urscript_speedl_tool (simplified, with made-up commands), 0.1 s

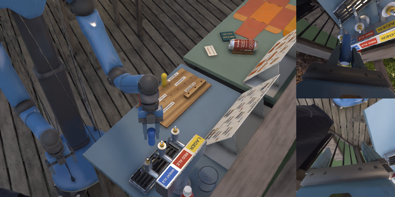R -425 1191 637, 0 100 0, 84 0 54, 94. L -21 981 650, 2 92 -40, 100 1 6, 36. Base. Camera 1341, -3 76 65, 100 4 0

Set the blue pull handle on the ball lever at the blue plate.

right: speedl(in_tool([0.000, 0.000, 0.000, 0.00, 0.00, 0.00]), a=5)
right: rq_move(0)
left: speedl(in_tool([-0.162, -0.063, -0.006, 0.00, 0.00, 0.00]), a=5)
left: rq_move(182)
set_base([0.000, 0.000, 0.00])
